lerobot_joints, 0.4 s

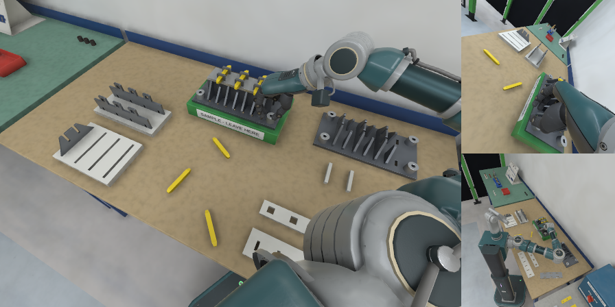R joints 103 109 -102 125 97 -53 -18, 379 -358 136, 7 2 -100, 86 51 7, 16, tips 15 32 124, 23 63 125, 6 62 125, -10 41 66, -21 39 60. Torso joints 685. Base. Head -35 56. Camera 109 -46 545, 46 -32 -83, -57 -82 0
{"j1.pos": 102.9, "j2.pos": 109.3, "j3.pos": -101.8, "j4.pos": 125.0, "j5.pos": 97.1, "j6.pos": -52.8, "j7.pos": -18.1, "grip.pos": 16, "thumb_x.pos": 15.1, "thumb_y.pos": 31.5, "thumb_z.pos": 124.5, "index_x.pos": 23.4, "index_y.pos": 62.6, "index_z.pos": 125.4, "middle_x.pos": 6.3, "middle_y.pos": 62.0, "middle_z.pos": 124.9, "ring_x.pos": -9.7, "ring_y.pos": 40.6, "ring_z.pos": 66.0, "little_x.pos": -21.0, "little_y.pos": 39.0, "little_z.pos": 59.7, "t1.pos": 685.5, "forward.pos": 0.0, "left.pos": 0.0, "turn_left.pos": 0.0, "pan.pos": -35.0, "tilt.pos": 55.9}

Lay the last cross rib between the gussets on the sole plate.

{"j1.pos": 103.0, "j2.pos": 91.7, "j3.pos": -104.3, "j4.pos": 126.7, "j5.pos": 83.7, "j6.pos": -47.8, "j7.pos": 6.3, "grip.pos": 16, "thumb_x.pos": 15.1, "thumb_y.pos": 31.6, "thumb_z.pos": 124.4, "index_x.pos": 23.3, "index_y.pos": 62.6, "index_z.pos": 125.4, "middle_x.pos": 6.3, "middle_y.pos": 63.0, "middle_z.pos": 124.9, "ring_x.pos": -9.8, "ring_y.pos": 40.9, "ring_z.pos": 65.8, "little_x.pos": -20.7, "little_y.pos": 39.1, "little_z.pos": 59.8, "t1.pos": 686.1, "forward.pos": 0.2, "left.pos": 0.2, "turn_left.pos": 0.0, "pan.pos": -34.9, "tilt.pos": 56.0}
